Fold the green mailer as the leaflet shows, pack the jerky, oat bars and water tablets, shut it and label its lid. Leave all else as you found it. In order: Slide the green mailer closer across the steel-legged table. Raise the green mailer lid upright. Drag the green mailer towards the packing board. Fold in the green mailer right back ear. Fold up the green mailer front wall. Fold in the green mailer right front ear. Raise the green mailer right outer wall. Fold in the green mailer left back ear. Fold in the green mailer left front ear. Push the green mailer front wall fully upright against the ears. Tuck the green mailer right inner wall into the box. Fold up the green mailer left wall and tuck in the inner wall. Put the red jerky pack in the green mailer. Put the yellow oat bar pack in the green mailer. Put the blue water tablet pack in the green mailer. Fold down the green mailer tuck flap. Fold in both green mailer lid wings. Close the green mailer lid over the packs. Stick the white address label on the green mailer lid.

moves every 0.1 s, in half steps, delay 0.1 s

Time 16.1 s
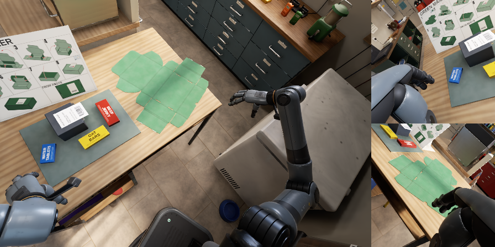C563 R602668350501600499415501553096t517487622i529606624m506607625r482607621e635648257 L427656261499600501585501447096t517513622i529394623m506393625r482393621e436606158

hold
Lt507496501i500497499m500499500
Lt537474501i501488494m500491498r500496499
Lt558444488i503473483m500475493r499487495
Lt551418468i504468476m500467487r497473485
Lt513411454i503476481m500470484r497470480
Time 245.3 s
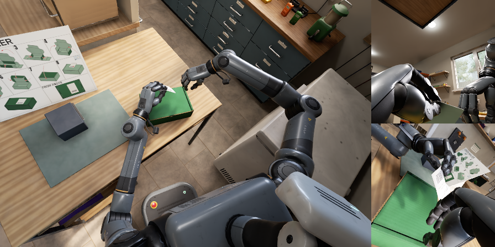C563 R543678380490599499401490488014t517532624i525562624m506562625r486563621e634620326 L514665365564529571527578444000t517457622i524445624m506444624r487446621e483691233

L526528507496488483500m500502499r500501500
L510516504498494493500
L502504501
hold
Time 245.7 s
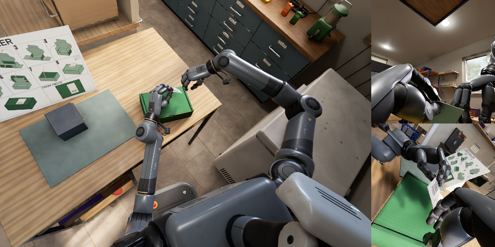C563 R543678380490599499401490488014t517532624i525562624m506562625r486563621e634620326 L517669366562526574536575444000t517457622i524445623m506444623r487446621e495692232

hold
hold
hold
L500498497
hold
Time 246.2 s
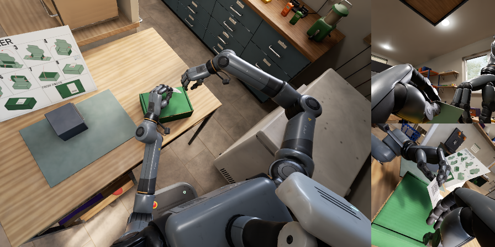C563 R543678380490599499401490488014t517532624i525562624m506562625r486563621e634620326 L517669366562526574536575444000t517457622i524445623m506444623r487446621e495692231

L501500498
hold
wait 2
L500504497499496502500
L501510496498492506500
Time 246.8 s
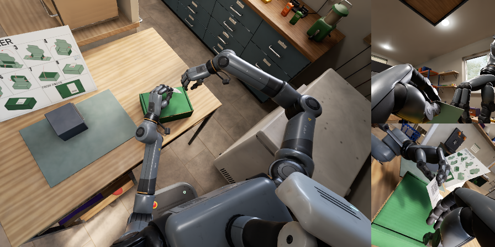C563 R543678380490599499401490488014t517532624i525562624m506562625r486563621e634620326 L517669365561526575536575444000t517457622i524445623m506444623r487446621e495692231

L503518497e514500491
L504526495500496503500e512500489
L505530488500498503500
L506528481500500506500
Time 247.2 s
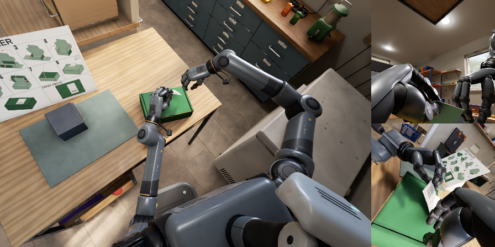C563 R543678380490599499401490488014t517532624i525562624m506562625r486563621e634620326 L518674364557529577536576445000t517457622i524445623m506444623r487446621e498692228

L508528478499504510500e487502478
L508530478498508511500e465502483
L506532481496512517500e440500490
L505534486494516522500
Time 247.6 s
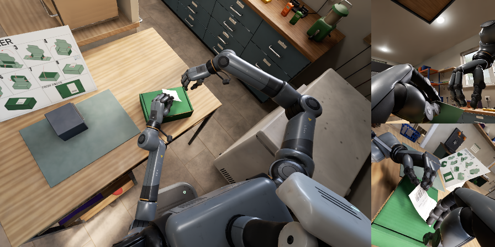C563 R543678380490599499401490488014t517532624i525562624m506562625r486563621e634620326 L519680360558533575530577444000t517457622i524445623m506444623r487446621e495693225

L501524490496514517500
L500512494498508509500
L501504498499504504500
hold
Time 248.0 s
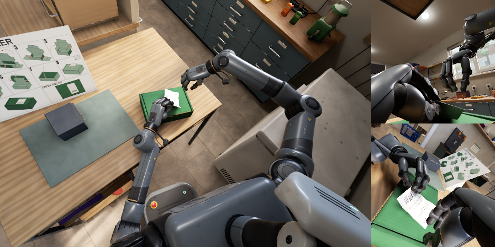C563 R542678380490599499401490488014t517532624i525562624m506562625r486563621e634620326 L520685358560542569515578439000t517457622i524445623m506444623r487446621e483692225

hold
hold
L500498500
Le484498500
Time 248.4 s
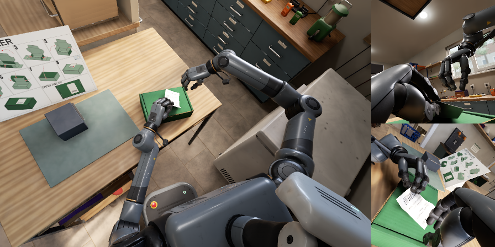C563 R543678380490599499401490488014t517532624i525562624m506562625r486563621e634620326 L520685358560543568514578439000t517457622i524445623m506444623r487446621e482692225

Le473496500
Le475496502
Le482496500
Le483496498
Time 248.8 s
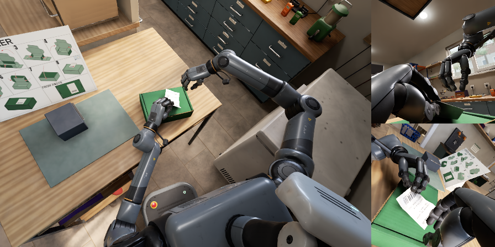C563 R543678380490599499401490488014t517532624i525562624m506562625r486563621e634620326 L520685358560543568514578439000t517457622i524445623m506444623r487446621e477691225

Le486496498
Le489498498
hold
L500500500500498500500e494498498
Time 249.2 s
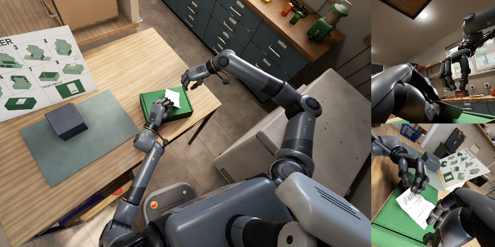C563 R543678380490599499401490488014t517532624i525562624m506562625r486563621e634621326 L520685358560542568514578439000t517457622i524445623m506444623r487446621e475690225

hold
Lt500495499i500505499m500503499r500501500
Li500504499
hold
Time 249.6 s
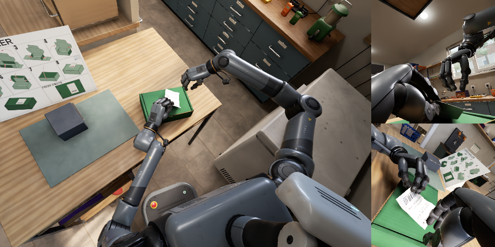C563 R543678380490599499401490488014t517532624i525562624m506562625r486563621e634620326 L520685358559542568514578439000t516458623i524445624m506445623r487447621e474690225

L499500502i500505498r500501499e511504494
Le521506491
Lt501493498e532508491
Lt501494498e545510491
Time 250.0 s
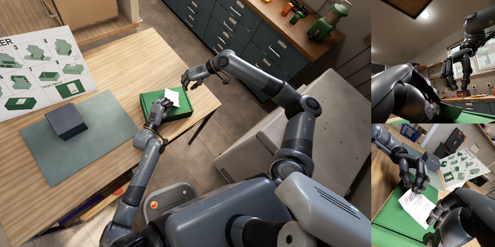C563 R543678380490599499401490488014t517532624i525562624m506562625r486563621e634620326 L520685358559542568514578439000t516458623i524445624m506445623r487447620e478691224

Le562510493
L501500498502496501500m500503499e570508490
L504500495504488501500e556504485
L507500495507480501500
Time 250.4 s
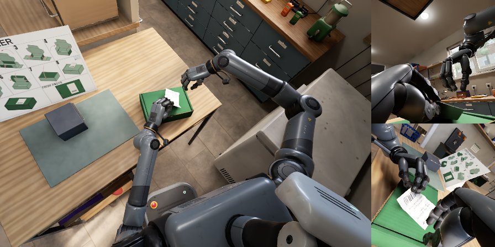C563 R543678380490599499401490488014t517532624i525562624m506562625r486563621e634620326 L520685358558542570516579441000t516458623i524445624m506445624r487447620e491693221

L508498497510476501500
L508498497510476501500
L510502495509474502500
L510502495509476502500
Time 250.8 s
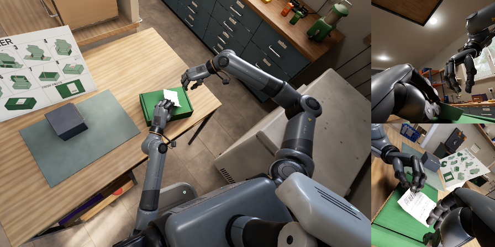C563 R543678380490599499401490488014t517532624i525562624m506562625r486563621e634620326 L521685357544536582525583450000t516458623i524445624m506445624r487447620e502692217

L507500498506484502500
L503500500
L500502500500498500500
hold
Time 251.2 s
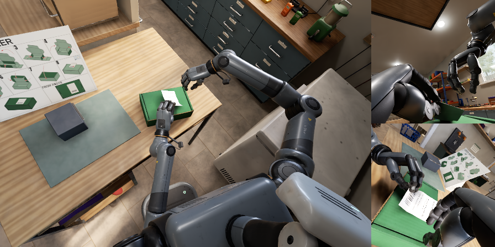C563 R543678380490599499401490488014t517532624i525562624m506562625r486563621e634620326 L522685357535534587528585455000t516458623i524445624m506445624r487447620e505692216

hold
R470506498498494493500 L500500500500500494500
R439514497500488484500 L498502499499498489500
R417522494500486479500 L497504500499498486500
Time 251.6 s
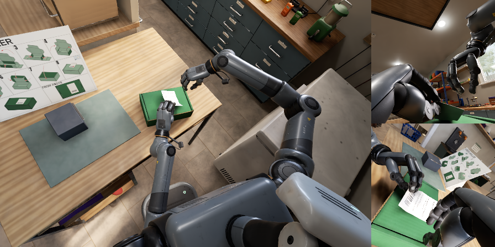C563 R541678380492600498401492486014t517532624i525562624m506562625r486563621e631621327 L523685357535534587530584455000t516458623i524445624m506445624r487447620e505692216

R412528492498486477500 L497504500499498486500
R430532489497490482500e418502524 L497502500499498486500
R455534487499496489500e447504512 L498502499498498487500e505500497
R481530491501500496500
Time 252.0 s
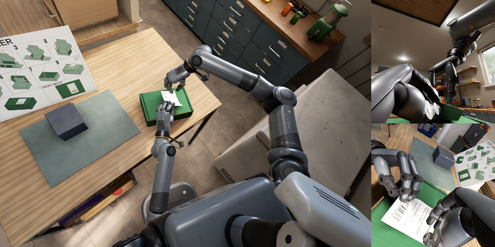C563 R523685378509600496403508476014t517532624i525562624m506562625r486563621e609623335 L522686357538530588541579455000t516458623i524445624m506445624r487447620e506692215

R495528496501502498500
R503526500 L503500500
R502524501501500498500 L500500500
R504524501501500496500 Lt502493498i500504499r500499500
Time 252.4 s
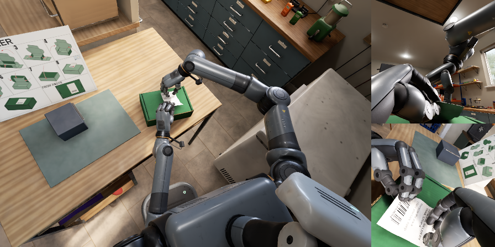C563 R521691378510599497403509477013t517532624i525562624m506561624r486563621e608626335 L522686357538530588542579455000t516458623i524446624m506445624r487447620e506691215

R510530504501500493500 Lt502492498i500504499
R512532505499500492500 Lt503490496i500505498m500503498
Ri500503501m500504502 Lt502492497i500504498
Ri500503502 L499498504t501497499i500501499m500501499
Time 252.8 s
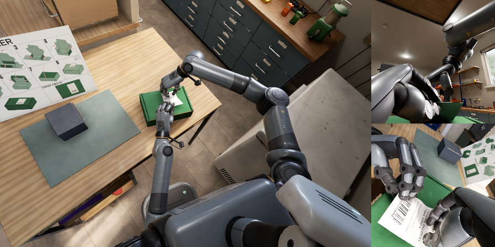C563 R521691377512599498403512477011t517532624i525560623m506559623r486562621e607626335 L522686357538530588542579455000t516458623i524446624m506446623r487447620e506692216

Ri500504502m500506503 L498496506t500501500i500499500m500499500
L498496506t500502500i500499500m500498500r500499500
Ri500505502m500506503 L496496507t500501500m500499500
Rm500507503 L495494509t500501500i500499500m500498500r500498500
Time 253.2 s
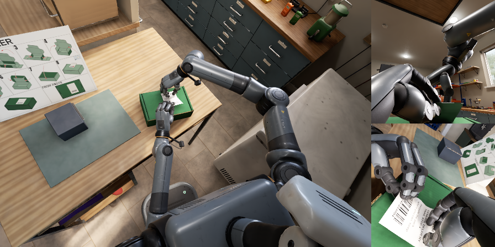C563 R521691377512599498403511477012t517532624i525560624m506560623r486562621e607626335 L522685357538530588542579455000t516461623i524445624m506444623r487446620e508691216

Rm500507504 L495496509t500502500i500497501m500497501r500497500
Ri500505502m500507504 L498498506t500511500i501490501m500491501r499491501
Rm500507504 Lt501514500i501490501m500491501r499490501
Ri500505502m500508504 L501502498t502513499i501493500r499492501
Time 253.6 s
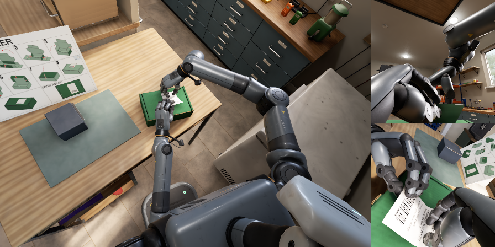C563 R521691378512599498403511477013t517532624i525561624m506560624r486563621e607626335 L521683357538530588542579455012t515467624i525439624m506439624r486440621e510691216

L504502493498502499500t503509499
Ri501506502 L506500487501504498500r500498500
Rm500509504 L508498478501506498500t505501499
Rm500509504 L508496467498506499500t506499499
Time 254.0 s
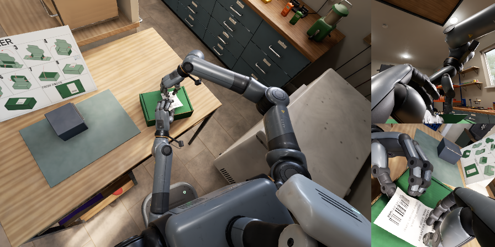C563 R521691378512599498403511477012t517532624i525561625m506560624r486563621e608625335 L521684356539529588541579455028t513478623i525434624m506434624r486434621e505692215

Ri501507502m500510504 L510496458498506499500t507497499
Ri501508502 L509496463t507496500
R507534504i501509502m500509504 L503500476498504499500t506496500
Ri501509502 Lt500497501
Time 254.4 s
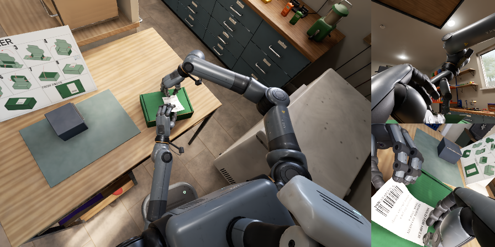C563 R522691378512599499403512477013t517532624i525560625m506562624r486563621e607626335 L523682348541529586540579454025t519476622i525434624m506434624r486434621e505691207

L499506504t497498501
Ri501510502
hold
Ri501511502m500509505
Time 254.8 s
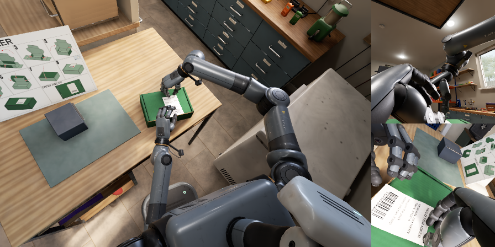C563 R522691378512599499403512477013t517532624i525560624m506562624r486563621e608625335 L523683347542529586540579454023t517473623i525434624m506434624r486434621e504691207

hold
hold
Ri501511502 L496506510
Ri501511502 L497508513
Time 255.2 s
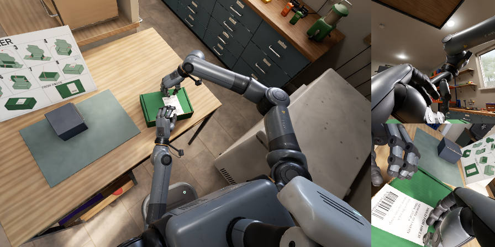C563 R522691378512599499403512477013t517532624i525561624m506562624r486563621e608625335 L523683347542529586540579454022t517473624i525434624m506434624r486434621e504691207

Ri501511502
hold
L498504506
hold
R506530502m500510505
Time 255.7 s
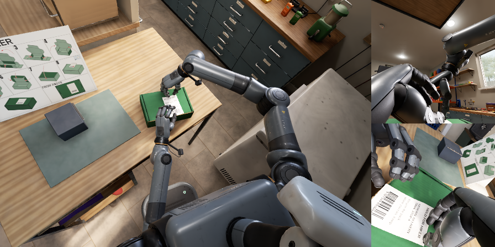C563 R522691378512599499403512477014t517532624i525562624m506562624r486563621e608625335 L523683348542529586540579454022t517473624i525434624m506434624r486434621e503691208

R504520501496502499500
R504508501496502502500
R504492498496502502500
R504480498i500503501m500508504
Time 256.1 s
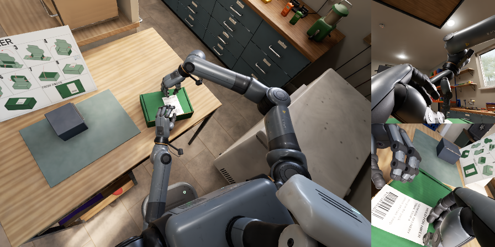C563 R522690378511599498403510478019t517532624i526570626m506564626r486563621e610625335 L523684349542529586540579453022t517473624i525434624m506434624r486434621e503691208

R503472497i499494499
R504474495i499491498m500494497
R504486498m500492496
Ri500496499m500492496
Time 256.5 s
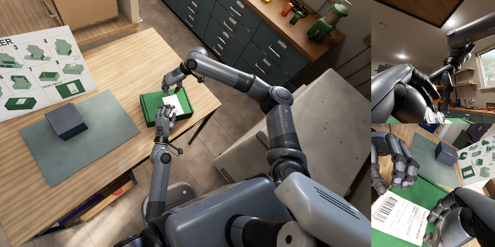C563 R523685377511599497403510478018t517532624i525565625m506568628r486563621e611623335 L523683349542529586540579453022t517473624i525434624m506434624r486434621e504691208

Ri500498500
hold
L500500500
hold
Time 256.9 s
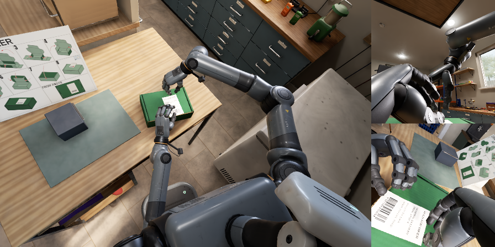C563 R523685377511599497403510478014t517532624i525562625m506562625r486563621e611623335 L523684349542529586540579453022t517473624i525434624m506434624r486434621e503691208

hold
Le516498500
Le520496501
Le513498503
Le509498505
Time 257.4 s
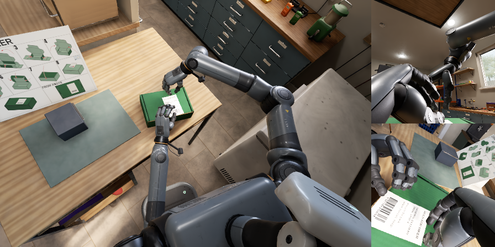C563 R523685377511599497403510478014t517532624i525562625m506562625r486563621e611623335 L523683349542529586540579453022t517473624i525434624m506434624r486434621e506691208

Le512498505
Le513498506
Le518498507
Le526496510
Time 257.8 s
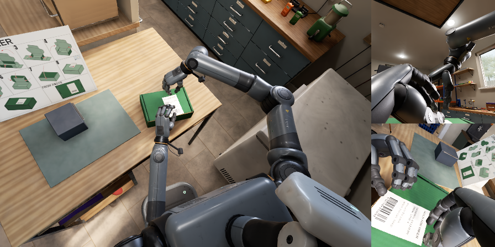C563 R523685377511599497403510478014t517532624i525562625m506562625r486563621e611623335 L523684349542529586540579453022t517473624i525434624m506434624r486434621e507690208

Le533494510
R512500495500500506500t500495500i500505500m500505500r500505500 L500496497490502505500t500504500i500496500m500496500r500496500e533492508
R533498486499500513500t500492500i501508500m500508500r499508500 L497490495475506513500e523496504
R554498481499500520500e574500477 L495478490459508523500t500503500e488504508
R568500477497498524500e584502467 L499460486443510535500e446512519
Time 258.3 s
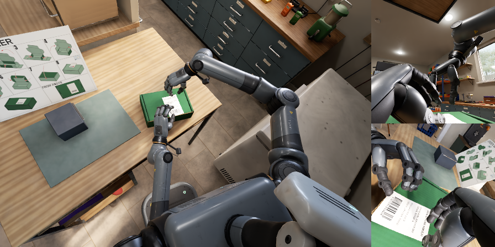C563 R528685375504600496402503478025t517527624i525568625m506568625r486568621e616624333 L521686349543536582537576447029t517476624i526431624m506431624r485430621e509690208

R568502474496498529500e585506460 L496454483429506545500e397516543
R565506471496500529500 L479458484423496552500e352514575
R556510472496500526500 L466470487442480545500e371506578
R542514476495498524500 L481490491479476527500e446498538
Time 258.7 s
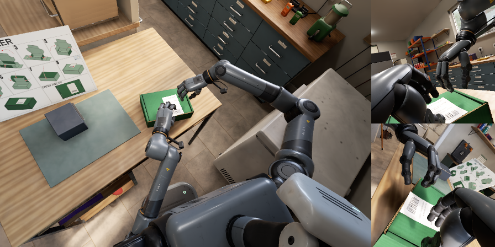C563 R543686369481598494404480478030t517524624i526570625m506570625r485570621e638625322 L520681345527579554514552416030t517476624i526430624m506430624r485430621e486692220

R533518478496496523500 L502508494504472514500e511500494
R527522478497498519500 L511512491516462509500e541502475
R519522485497500513500 L514516491522456506500e542502476
R507520492 L514520493522458506500e521502494
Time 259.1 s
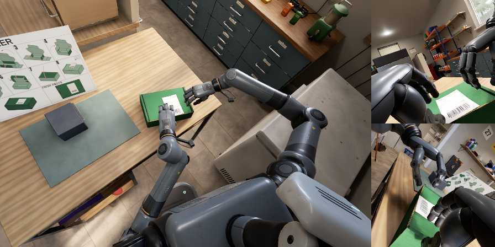C563 R548690364467594492409466477030t517524624i526570625m506570625r485570621e644628317 L520683343505576565532561427030t517476624i526430624m506430624r485430621e491692217

R500520500 L510522498517466504500e502502513
R499522502 L506522505511478502500e496502520
R500518500 L505522510507486501500e490500523
R500510500 L504524511506490502500e479498530
